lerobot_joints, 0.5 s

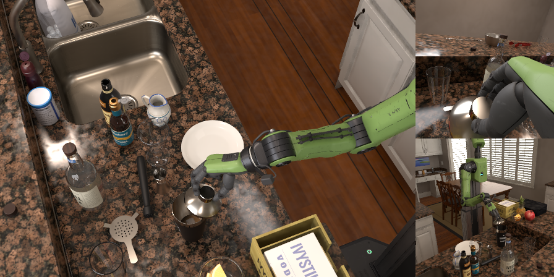R joints 12 18 108 -66 51, 601 -271 1156, 46 19 -87, 74 -62 25, 33, tips 15 23 124, 24 70 125, 6 71 125, -10 43 56. Torso joints 945. Camera 788 259 2318, -18 -50 -85, -93 36 -1
{"j1.pos": 12.1, "j2.pos": 17.7, "j3.pos": 108.4, "j4.pos": -65.7, "j5.pos": 50.9, "grip.pos": 34, "thumb_x.pos": 15.4, "thumb_y.pos": 22.8, "thumb_z.pos": 123.9, "index_x.pos": 23.8, "index_y.pos": 69.9, "index_z.pos": 125.2, "middle_x.pos": 5.5, "middle_y.pos": 71.2, "middle_z.pos": 125.3, "ring_x.pos": -10.0, "ring_y.pos": 42.6, "ring_z.pos": 55.8, "t1.pos": 945.0}

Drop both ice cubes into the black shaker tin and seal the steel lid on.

{"j1.pos": 14.9, "j2.pos": 17.1, "j3.pos": 103.7, "j4.pos": -63.6, "j5.pos": 49.9, "grip.pos": 19, "thumb_x.pos": 18.3, "thumb_y.pos": 55.5, "thumb_z.pos": 112.6, "index_x.pos": 21.7, "index_y.pos": 53.5, "index_z.pos": 120.7, "middle_x.pos": 5.3, "middle_y.pos": 53.9, "middle_z.pos": 119.3, "ring_x.pos": -10.0, "ring_y.pos": 42.6, "ring_z.pos": 55.8, "t1.pos": 945.0}
